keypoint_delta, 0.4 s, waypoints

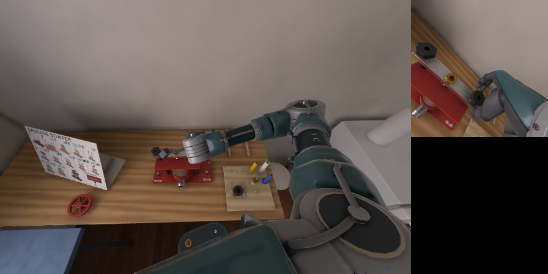R -50 565 315, 5 100 3, -19 -2 98, 47, tips 15 16 124, 24 77 125, 6 77 125, -10 41 64, -22 39 57. Base. Camera 839, 0 83 56, 100 0 0

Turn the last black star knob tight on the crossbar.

R507500497540501533443501475t499500500i500500500m500500500r500499502l500500501 B500500500
